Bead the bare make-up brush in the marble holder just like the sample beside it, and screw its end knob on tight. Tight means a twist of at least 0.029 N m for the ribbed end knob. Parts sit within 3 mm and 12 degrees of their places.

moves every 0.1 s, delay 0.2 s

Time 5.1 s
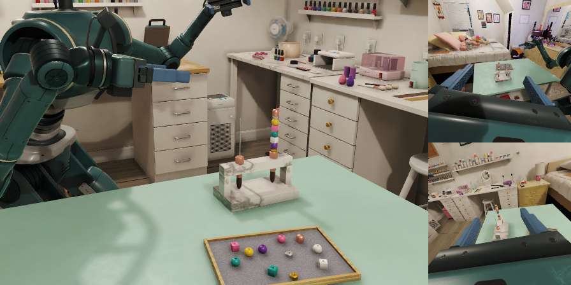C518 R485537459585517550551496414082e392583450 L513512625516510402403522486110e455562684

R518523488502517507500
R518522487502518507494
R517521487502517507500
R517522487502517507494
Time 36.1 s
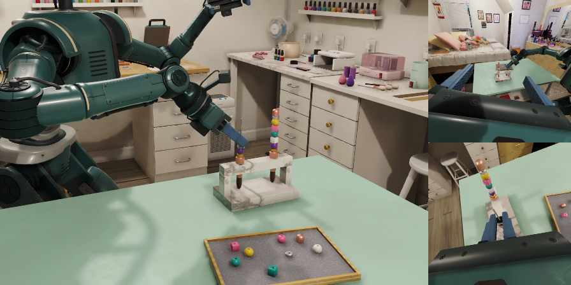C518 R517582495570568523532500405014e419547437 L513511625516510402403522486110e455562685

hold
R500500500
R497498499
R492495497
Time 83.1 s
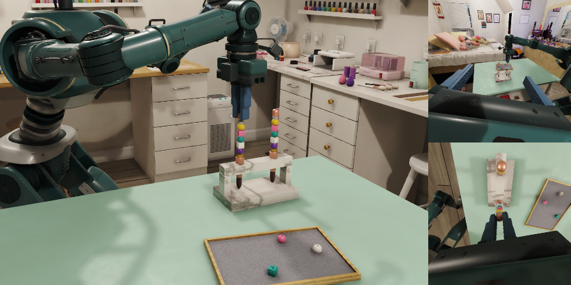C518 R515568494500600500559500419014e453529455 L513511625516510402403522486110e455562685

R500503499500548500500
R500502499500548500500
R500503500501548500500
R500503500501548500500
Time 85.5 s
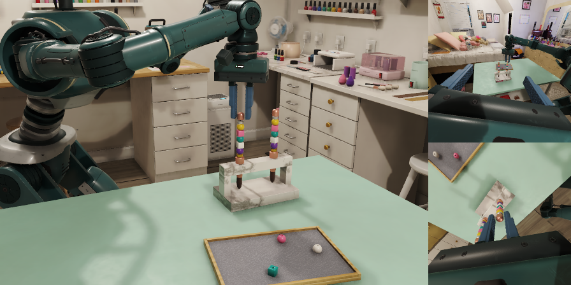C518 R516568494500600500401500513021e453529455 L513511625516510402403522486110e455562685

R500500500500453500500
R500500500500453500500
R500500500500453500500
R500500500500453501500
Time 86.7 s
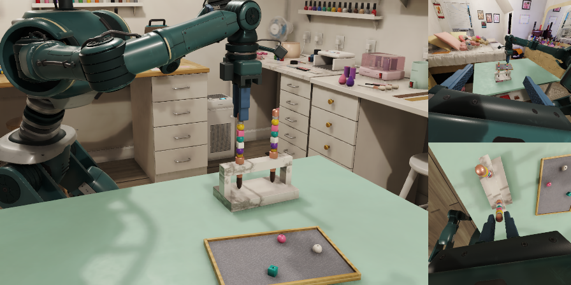C518 R516568493500600500543500410021e453531455 L513512625516510402403522486110e455562685

R500500500499453500500
R500500500499453500500
R500500500500453501500
R500501500500453501500
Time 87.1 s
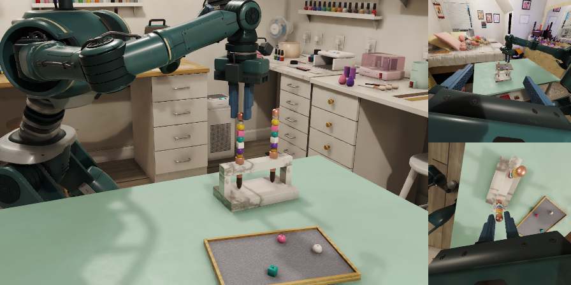C518 R516568493500600500592500460021e453531455 L513512625516510402403522486110e455562685

R500501500500453500500
R500500500500453500500
R500499500500453500500
R500500500500453500500
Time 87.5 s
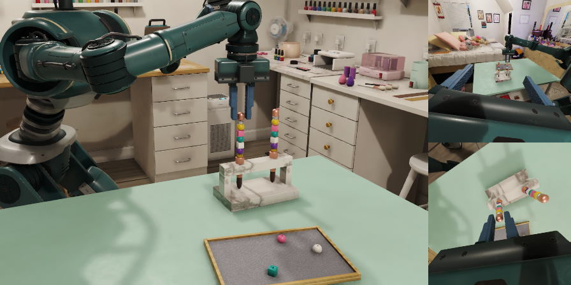C518 R516569493500600500595500530021e454532456 L513512625516510402403522486110e455562685

R500500500499453500500
R500500500499452500500
R500500501500453500500
R500500500500453501500
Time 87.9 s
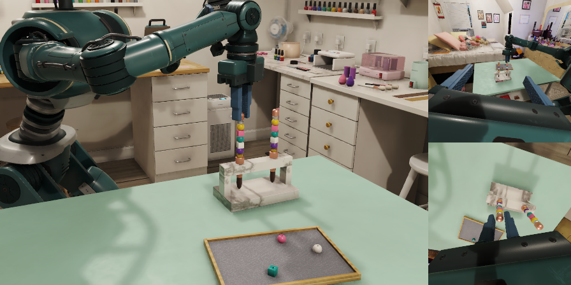C518 R516569493500600500552500585021e454532456 L513512625516510402403522486110e455562685

R500500500500453501500
R500500500500455500500
R500500500500471500500
R500500500500489500500
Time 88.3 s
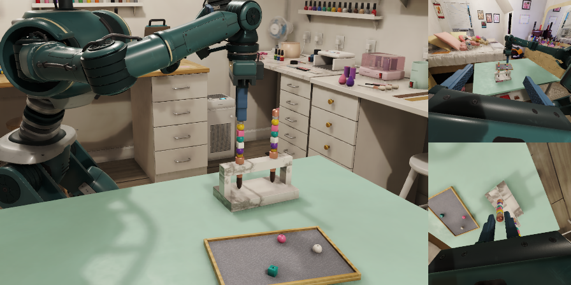C518 R516568493500600500484499599021e454532456 L513512625516510402403522486110e455562685

hold
hold
R500500500500500500489
hold
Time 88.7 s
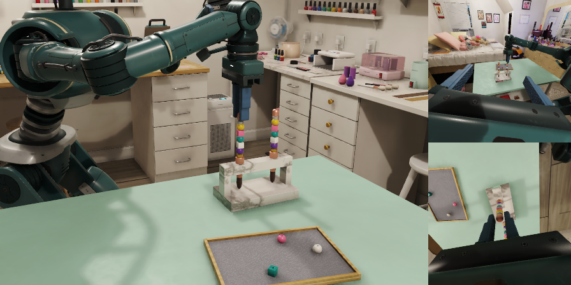C518 R516568494500600501459499591021e454532456 L513512625516510402403522486110e455562685

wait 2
R500501500
R500502500500500500495
hold
R500503500
R500503500500502500500
R500503499500518500500
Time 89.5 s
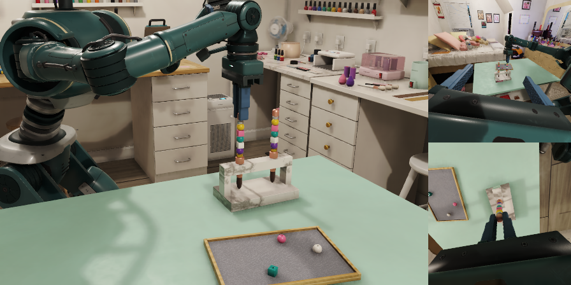C518 R516568494500600500459500591014e454532456 L513511625516510402403522486110e455562685

R500502499500537500500
R500502499500546500500
R501502500500547500500
R501502500500547500500
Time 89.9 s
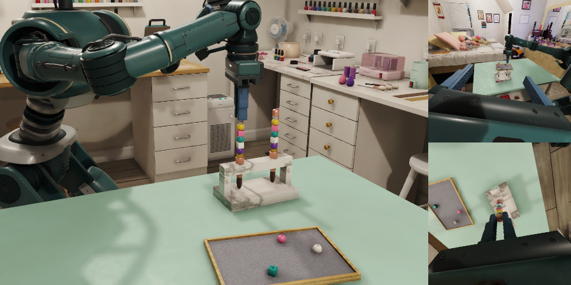C518 R516568494500600500485500599014e454533456 L513512625516510402403522486110e455562685

R500502500500548500500
R500503500500548500500
R500502500500548500500
R500503500500548500500
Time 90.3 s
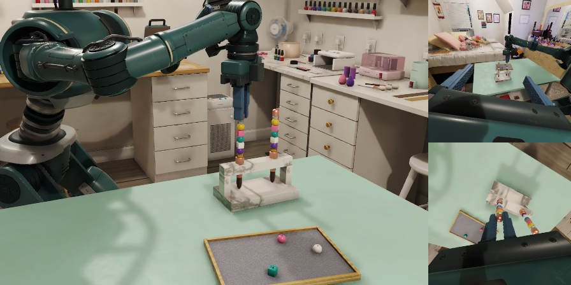C518 R516569494500600500553500585014e454533456 L513512625516510402403522486110e455562685

R500503500501547499500
R500502500501548499500
R501502499500548500500
R501502500500548500500
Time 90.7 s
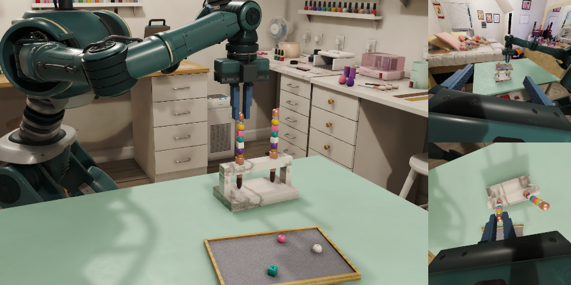C518 R515569494500600500596500529014e454533456 L513511625516510402403522486110e455562685

R500503500500548500500
R500503499500548499500
R500502499500547500500
R501502500500547500500
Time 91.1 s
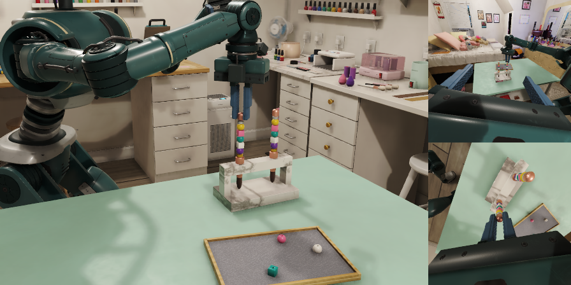C518 R516569494500600500591500459014e454534456 L513511625516510402403522486110e455562685

R501502500500548500500
R500503499500548500500
R500503499500548500500
R500502500500548500500
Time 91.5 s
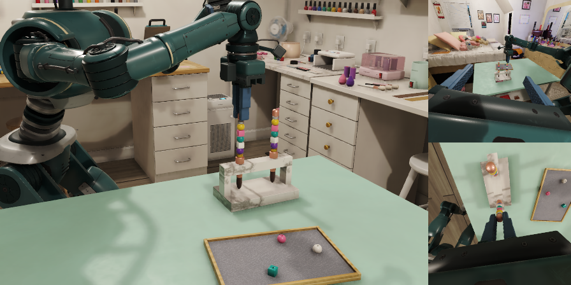C518 R516569494500600500543500410014e454534456 L513512625516510402403522486110e455562685

R500502500500548500500
R500503500500548500500
R500503500500547500500
R500502500500548500500
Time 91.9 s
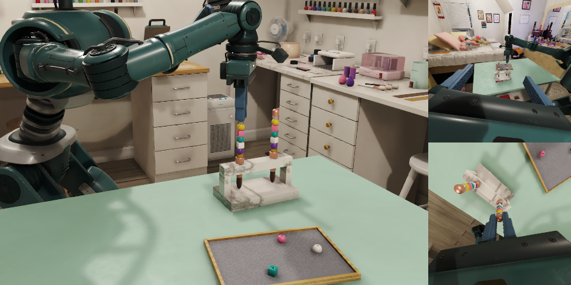C518 R516569494500600500472500404014e454534456 L513512625516510402403522486110e455562685

R500502499500549500500
R500503499501548499500
R500503500500547499500
R501503500500548500500
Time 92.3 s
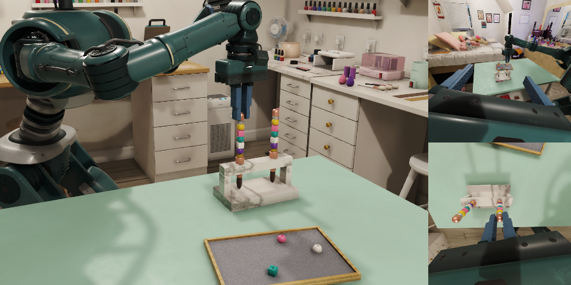C518 R516569494500600500416500446014e455535456 L513512625516510402403522486110e455562685

R501503500500548500500
R500502499501548500500
R500502499501548500500
R500503499500546500510
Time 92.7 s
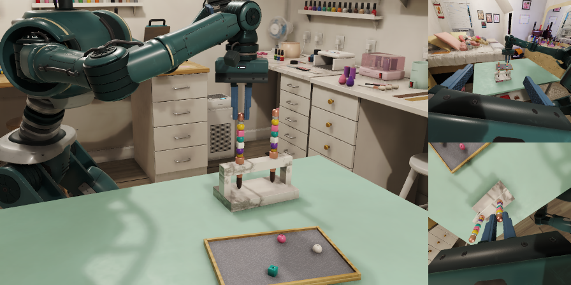C518 R516569494500600500401500514014e455535456 L513511625516510402403522486110e455562685

R500502500500530500507
hold
R500499500500502500500
R500499500500498500500
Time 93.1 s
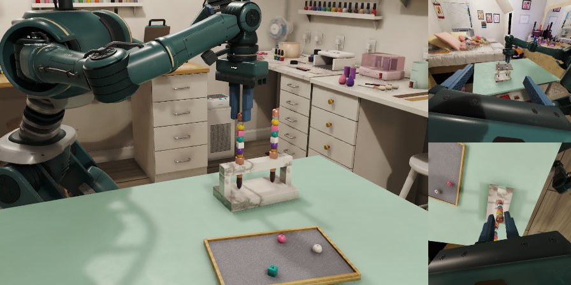C518 R516569494500600500426500568021e455536456 L513512625516510402403522486110e455562685

R501499500500482500500
R500499500500464500500
R500499500500455500500
R500500500500453500500
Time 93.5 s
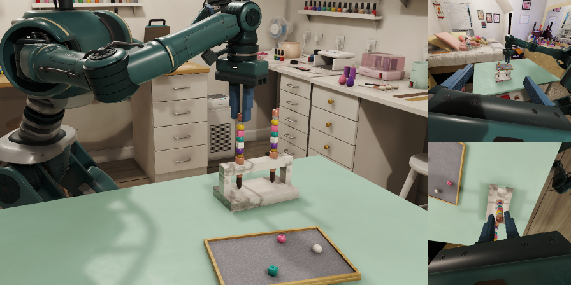C518 R516569494500600500420500560021e455536456 L513512625516510402403522486110e455562685

R500500500500454500500
R500500500499454500500
R500500499499453500500
R500500500500452500500
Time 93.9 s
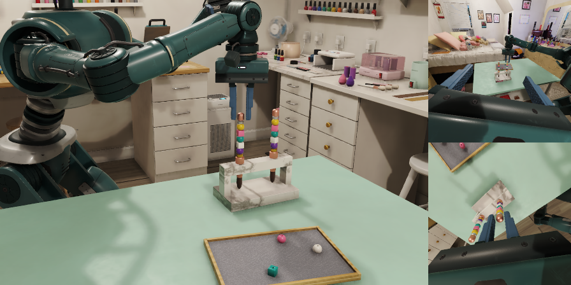C518 R516569494500600501400500495021e455536456 L513512625516510402403522486110e455562685

R500500500500453500500
R500500500500454500500
R500500500500453500500
R500500500500453500500
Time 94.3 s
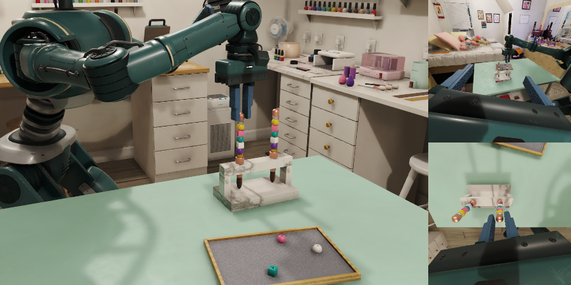C518 R516569494500600500428500431021e455535456 L513512625516510402403522486110e455562685

R500500500500453500500
R500500500500453500500
R500500500500453500500
R500500500499453500500
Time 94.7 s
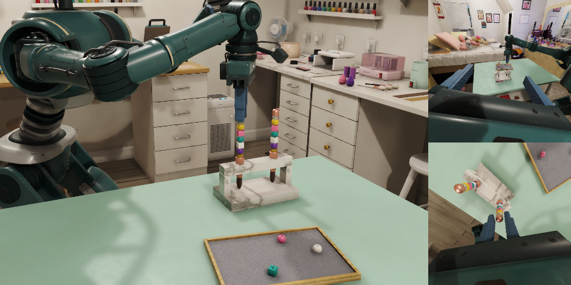C518 R516569494500600500491500400021e454535456 L513512625516510402403522486110e455562685

R500500500499453500500
R500500500500453500500
R500500500500452500500
R500500500500452500500
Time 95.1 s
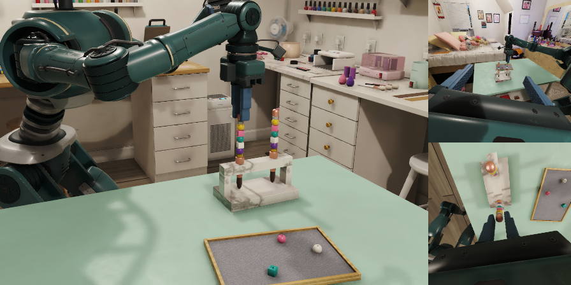C518 R516569494500600500558500418021e454535456 L513512625516510402403522486110e455562685

R500500500500453500500
R500500500500454501500
R500500500500453501500
R500500500500453500500
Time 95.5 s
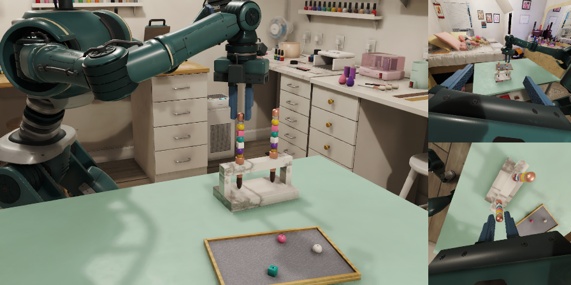C518 R516569494500600500597500477021e454535456 L513512625516510402403522486110e455562685

R500500500500453500500
R500500500500453500500
R500500500500454500500
R500500500500454500500
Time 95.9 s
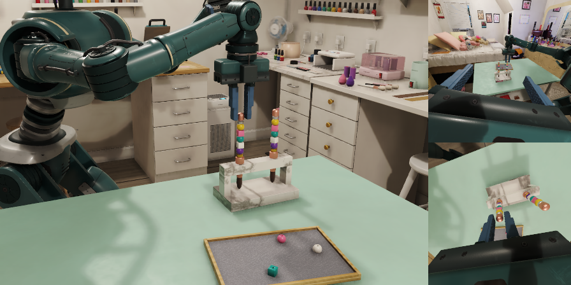C518 R516569493500600500588500547021e454535456 L513512625516510402403522486110e455562685

R500500500499453500500
R500500500499452500500
R500500500500453500500
R500500500500454500500
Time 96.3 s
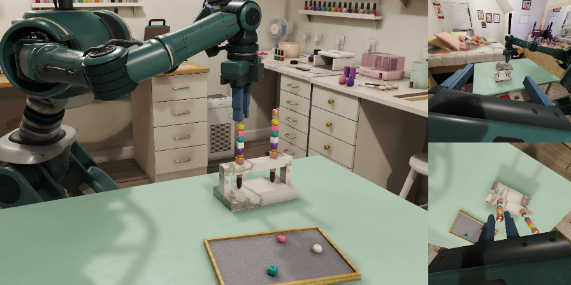C518 R516569493500600500536500593021e454535456 L513512625516510402403522486110e455562685

R500500500500455500500
R500500500500471500500
R500500500500490500500
hold
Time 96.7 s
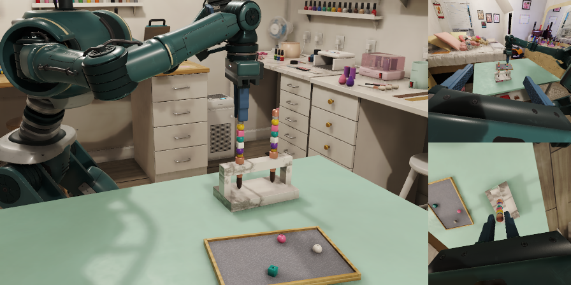C518 R516569494500600500468500595021e454535456 L513512625516510402403522486110e455562685

hold
R500500500500500500488
hold
hold
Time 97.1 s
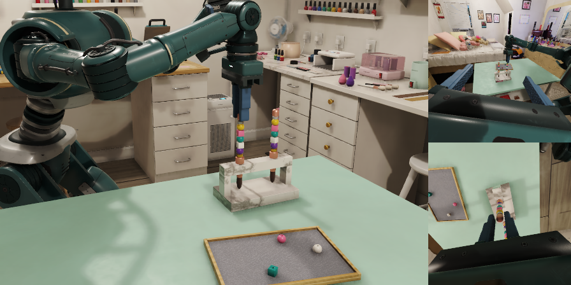C518 R516569493500600501459500591021e454535456 L513512625516510402403522486110e455562685

hold
R500501500
R500502500
R500503500
hold
R500503500500509501500
R500503500500527501500
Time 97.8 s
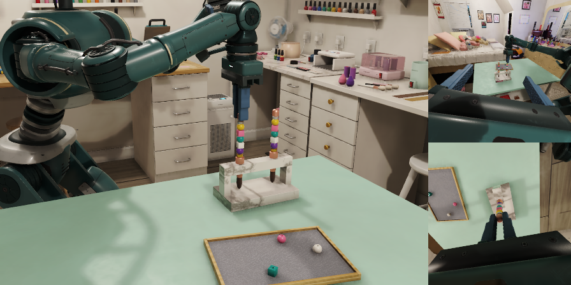C518 R516569494501600501459500591014e454535456 L513511625516510402403522486110e455562685

R500502500500541500500
R500502499500547500500
R500502499500548500500
R500502500500547500500
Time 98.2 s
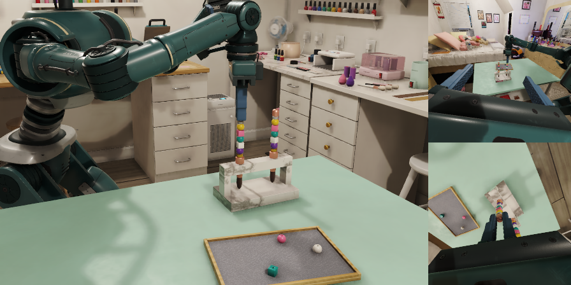C518 R516569494500600500502500600014e454535456 L513512625516510402403522486110e455562685

R500502500500548500500
R501502500500548500500
R501502500501548500500
R500502499501548499500
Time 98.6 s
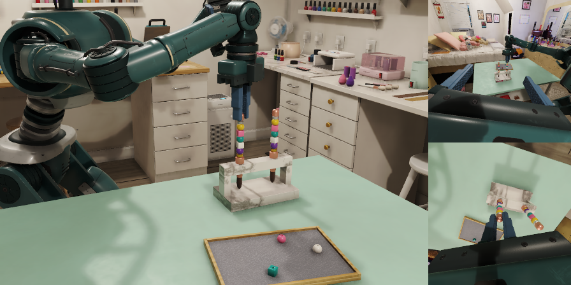C518 R516569494500600500567500574014e455535456 L513512625516510402403522486110e455562685

R500502499500547499500
R501502500500548500500
R501502500500548500500
R500502500500548500500
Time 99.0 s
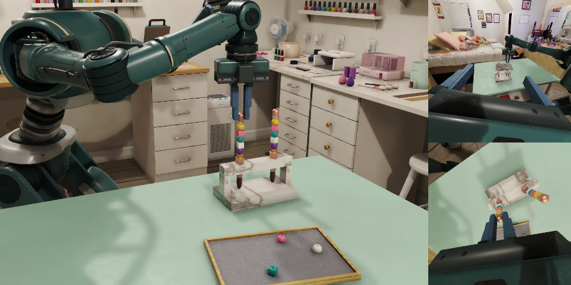C518 R516569494500600500599500512014e454536456 L513511625516510402403522486110e455562685

R500502499500547500500
R500503500500547500500
R500502500500547500500
R500502500500548500500
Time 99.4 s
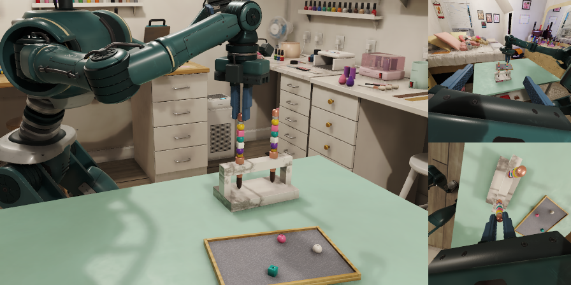C518 R516569494500600500583500444014e455536457 L513512625516510402403522486110e455562685

R500502500500548500500
R500503500500548499500
R500503500500547499500
R501502499500548500500
